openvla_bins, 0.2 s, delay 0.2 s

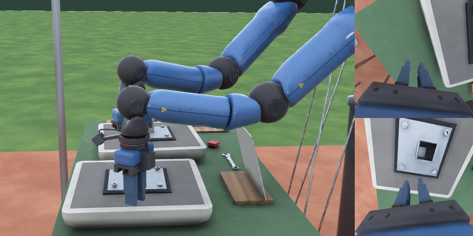R -119 95 1280, -2 97 25, 90 -9 42, 23. L -97 183 1113, -1 97 25, 47 -22 86, 23. Base. Camera 587, 1 -97 -25

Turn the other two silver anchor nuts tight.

145 137 124 129 57 110 63 126 130 116 128 92 119 63 128 128 128
